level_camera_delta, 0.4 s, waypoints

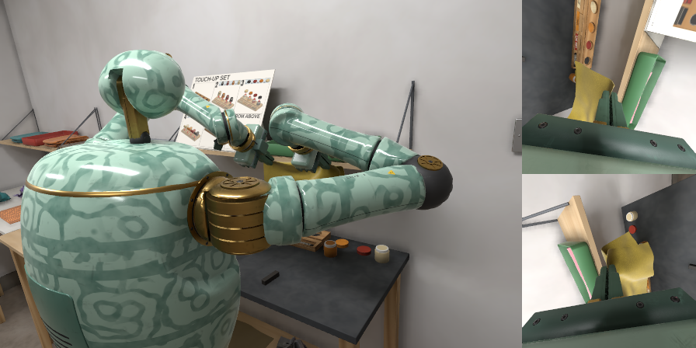R 147 243 864, 48 62 62, -39 78 -48, 2. L 1 250 975, 47 62 63, 38 -79 48, 2. Base. Camera 613, -2 28 96, 100 9 0

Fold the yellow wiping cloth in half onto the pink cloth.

R506559497492500505498 L505559497492500506498
